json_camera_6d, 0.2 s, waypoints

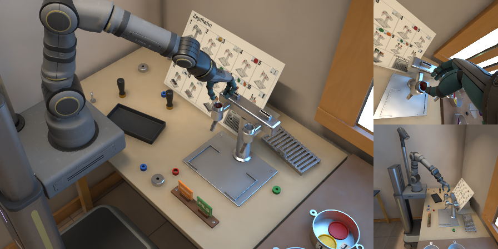R 94 -84 1318, -1 68 73, 96 -20 21, 27, tips 12 20 105, 20 59 105, 6 59 105. Base. Camera 1198, 1 -68 -73
{"arm": {"position": [0.094, -0.084, 1.318], "rotation": [-0.290, -0.703, 0.649, 0.957, -0.205, 0.206], "gripper": 0.027, "thumb": [0.012, 0.020, 0.105], "index": [0.020, 0.059, 0.105], "middle": [0.006, 0.059, 0.105]}, "base": [0.000, 0.000, 0.000]}

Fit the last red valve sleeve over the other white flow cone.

{"arm": {"position": [0.085, -0.085, 1.313], "rotation": [-0.307, -0.698, 0.647, 0.952, -0.223, 0.211], "gripper": 0.029, "thumb": [0.012, 0.018, 0.105], "index": [0.020, 0.061, 0.105], "middle": [0.006, 0.061, 0.105]}, "base": [0.000, 0.000, 0.000]}
